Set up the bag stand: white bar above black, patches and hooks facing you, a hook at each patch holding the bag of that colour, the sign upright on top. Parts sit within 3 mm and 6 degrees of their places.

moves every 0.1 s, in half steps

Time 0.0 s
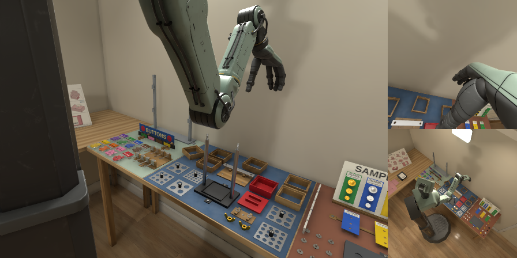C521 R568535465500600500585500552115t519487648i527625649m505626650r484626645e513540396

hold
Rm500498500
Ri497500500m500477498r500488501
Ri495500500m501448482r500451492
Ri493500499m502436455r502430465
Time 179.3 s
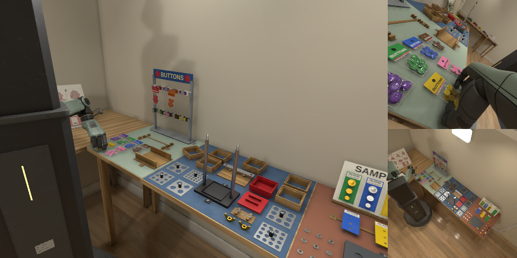C521 R376637516501600501573500432023t522527628i523585630m508553582r486549573e351562450

R499468497512500491500
R508466498509500491500t500503500i500497500m500500499r500501499
R525470500507500492500t500504499i500496499m500500498r500501498
R549466502514500487500t500505499i500495499m500501497r500501497
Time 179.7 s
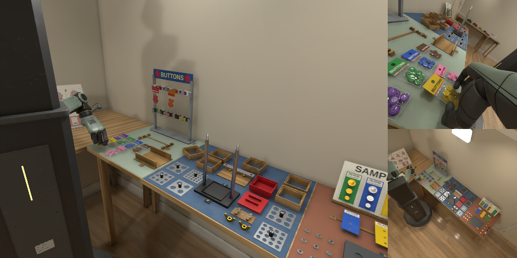C521 R380629516508599509573500432023t522527629i522585630m508553581r486550572e351564444

R571458504522498480500t501506498i501494498m500500497r500501497
R585456503527498476500m500501497r500501497
R589458503530498473500
R592462507531496472500
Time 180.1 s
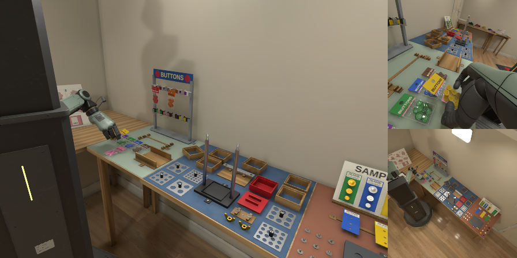C521 R397621518522594526574501433023t523527629i523585630m508554577r486551569e352566435

R594466511532496470500
R596472512534498471500t500506498m500500499r500500499
R595476513534498471500
R596478516534496471500
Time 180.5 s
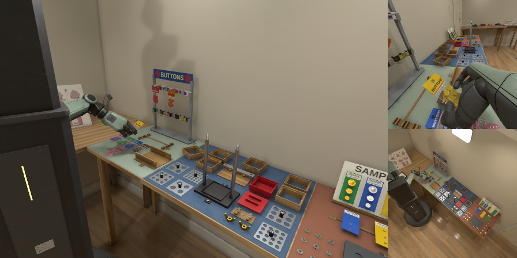C521 R422613522541576551577502436023t523527629i523585630m508554576r486551568e352566427

R598482517531496472500
R600486518530498473500
R600488521530498475500
R600488521526498478500
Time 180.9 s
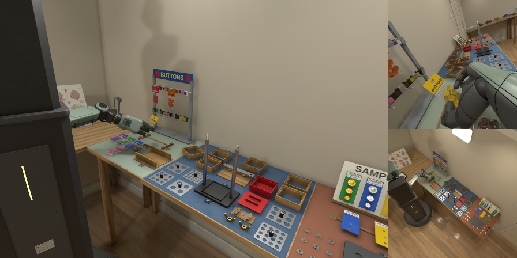C521 R445609527552554567579501438023t523527629i523585630m508554576r486551567e354566428

R599486520522498480500
R597484519519500483500
R592482519517500486500
R574484515511500492500
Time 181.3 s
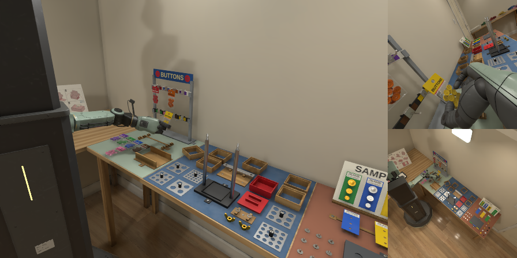C521 R466604531556538573579500439023t523527629i523585630m508554576r486551567e361565437

R550488509505500496500
R523492504
hold
R500500500
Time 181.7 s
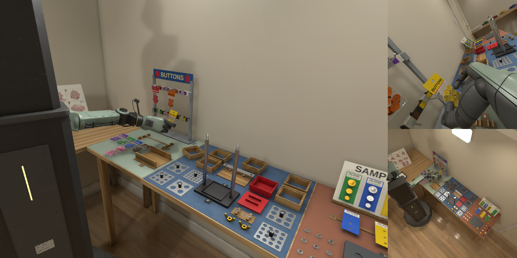C521 R470603532557537574579500439023t523527629i523585630m508554576r486551567e364564440

hold
hold
R500510500e500510500
R500526500e500526500
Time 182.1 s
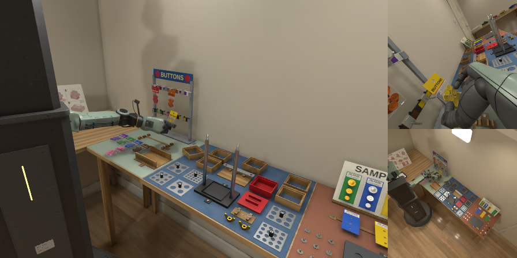C521 R471604532557537574579500439023t523527629i523585630m508554576r486551567e365565440

R500540500e502538501
R500546500e501540503
R500548500e501540503
R500542500e502540501
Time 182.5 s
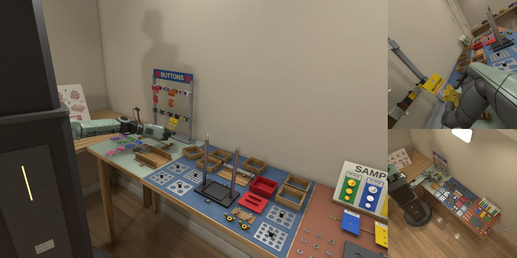C521 R471615532557537574579500439023t523527629i523585630m508554576r486551567e365573440

R500528500e499540497
R500512500e497526496
hold
hold
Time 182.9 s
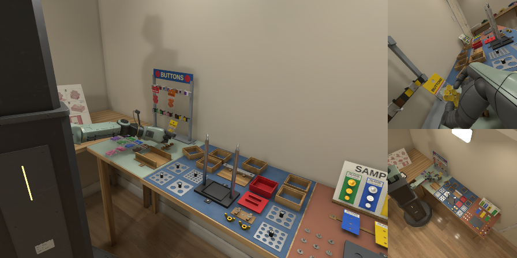C521 R471618532557537574579500439023t523527629i523585630m508554576r486551567e365579440

hold
hold
R503496504501500494500
R506490510501498489500
R507486515500496487500
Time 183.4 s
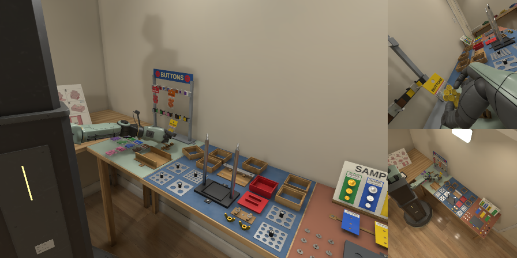C521 R471617533558534574580497440023t523527629i523585630m508554576r486551567e365578441

R508488518500496484500
R512498520503496486500
R517506523508498490500
R515508519508500493500
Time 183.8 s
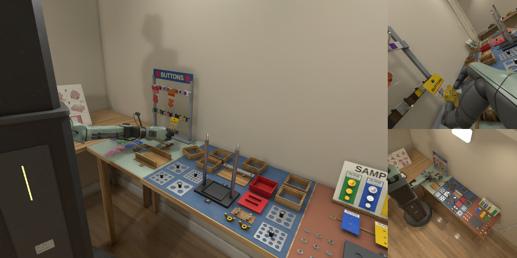C521 R474616538559526577580490441023t523527629i523585630m508554576r486551567e369577446

R511508513507500495500
R509508509507500495500
R509506509507500495500
R508506511507500495500
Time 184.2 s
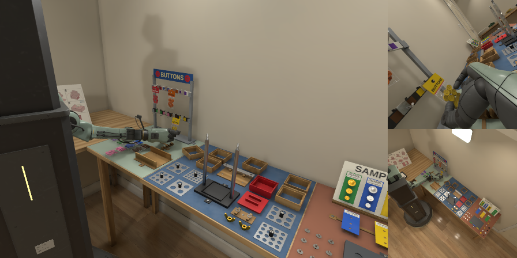C521 R476617541560519578580490441023t523527629i523585630m508554576r486551567e373574452

R508506511507500495500
R509508512507500495500
R509508512507500495500
R508506511507500495500
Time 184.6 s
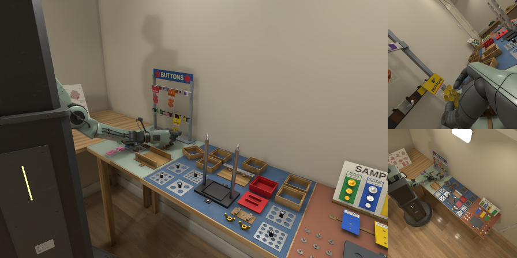C521 R478618543560512579580490440023t523527629i523585630m508554576r486551567e379570459

R507504508506500494500
R503502506504500497500
hold
hold
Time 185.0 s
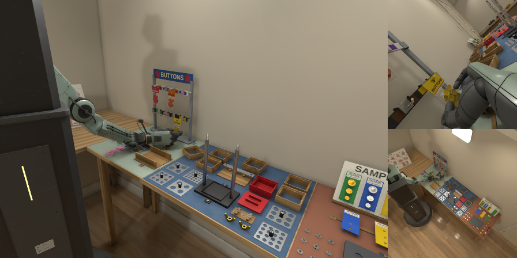C521 R479619545561507579579490440023t523527629i523585630m508554576r486551567e383566465

hold
Rt499505499i500495499
Rt500502500i500498500
Rt500499500i500501500
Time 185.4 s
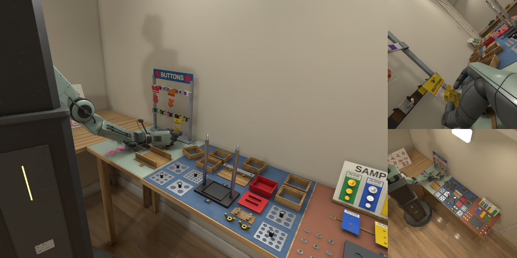C521 R479619545561508579579490440023t523527629i522585631m508554576r486551567e383566465

hold
Rt500499500i500501500
Rt500498500i500502500
Rt500496500i500503500m500499504r500498504
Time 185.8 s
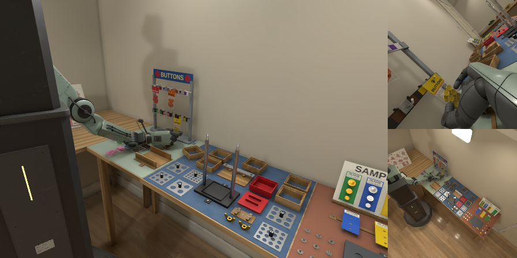C521 R479619545561508579579490440025t523526629i522587630m508554576r486551567e383566465

Rm500498508r500499506
Rt499498500m500498509r500499506
Rm500500507r500499507
Rm500501505r500499506
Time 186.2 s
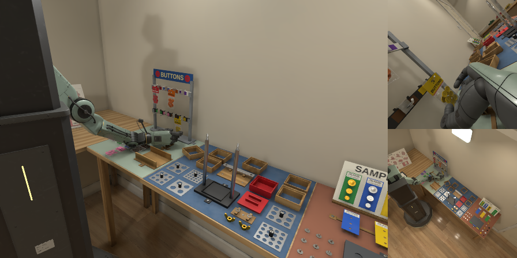C521 R479619545561508579579490440029t522523629i522589630m508552586r486549575e383566465

Rr500499504
R499500497m500500502r500499502
R495500493
R492500486m500500501r500500501
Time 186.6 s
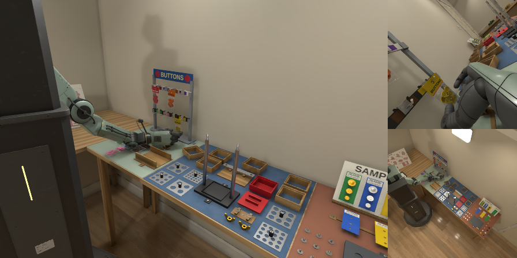C521 R479619544561508579579490440029t522523629i522589630m508552589r486548579e382567463

R488498484
R488498484
hold
hold
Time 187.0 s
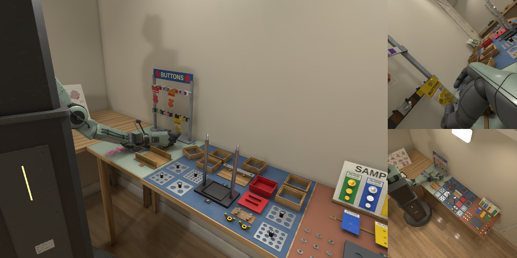C521 R477618541561508579579490440029t522523629i522589630m508553590r486548580e378571458

hold
hold
hold
hold
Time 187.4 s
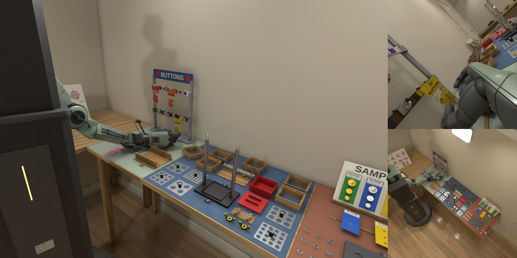C521 R477618541561508579579490440029t522523629i522589630m508553590r486548580e378570458

R502480501503502504500t500501500i500498500
R504460502505504507500t500505500i500494500
R504444505506506510500t500508500i500495500
R507438508506506510500t500505500i500495500
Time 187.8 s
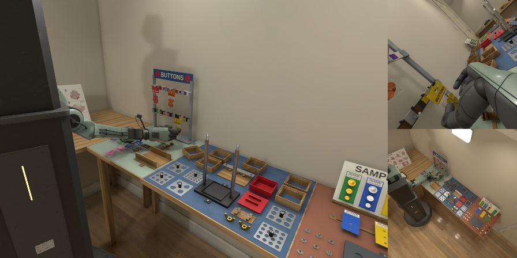C521 R478613542562508578578495438024t522526629i522585630m508553590r486548580e374573454

R511452517505504507500i501495500
R515472522t500501500
R515488519t500502500
R511498513t500503500i500499500
